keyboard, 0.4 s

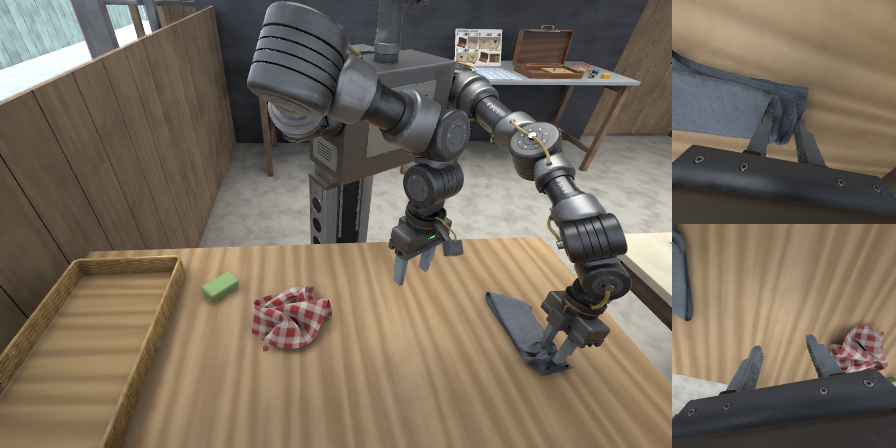R 166 483 477, 0 100 0, -83 0 -56, 60. L 486 643 408, -8 99 -13, 18 -11 -98, 31. Base. Camera 683, 2 61 79, 100 -3 0

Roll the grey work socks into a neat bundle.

L> a7 r36 w52 i1 l1 z11
